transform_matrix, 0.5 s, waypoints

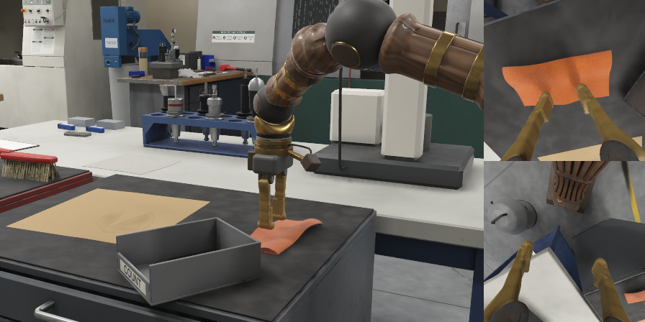R 364 15 1031, 0 0 -100, 0 100 0, 100. L 543 453 917, 0 0 -100, -72 70 0, 42. Camera -406 832 1250, 92 -31 -22, -32 -95 0
right matrix: -1.000 -0.001 -0.002 0.364 -0.001 1.000 -0.003 0.015 0.002 -0.003 -1.000 1.031; gripper: 0.100
left matrix: -0.699 -0.715 0.005 0.543 -0.715 0.699 0.004 0.453 -0.006 -0.001 -1.000 0.917; gripper: 0.042

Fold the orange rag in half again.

right matrix: -1.000 -0.001 -0.001 0.364 -0.001 1.000 -0.002 0.015 0.001 -0.002 -1.000 1.031
left matrix: -0.706 -0.709 0.006 0.541 -0.709 0.706 -0.001 0.443 -0.004 -0.005 -1.000 0.891
